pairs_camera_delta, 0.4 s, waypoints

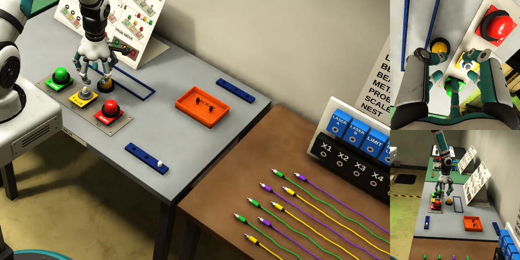R -320 -179 1677, -13 69 71, -89 23 -39, 58, tips 0 -37 146, 35 -11 146, 22 30 147, -22 30 147, -35 -12 147. Base. Camera 1214, 13 -68 -72

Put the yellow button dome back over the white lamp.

position x=+27 y=-18 z=+30 rotation rx=+4.0 ry=-18.3 rz=-19.1 grip=+1 thumb thumb_x=+0 thumb_y=+0 thumb_z=+0 index index_x=+0 index_y=+0 index_z=+0 middle middle_x=+0 middle_y=+0 middle_z=+0 ring ring_x=+0 ring_y=+0 ring_z=+0 little little_x=+0 little_y=+0 little_z=+0
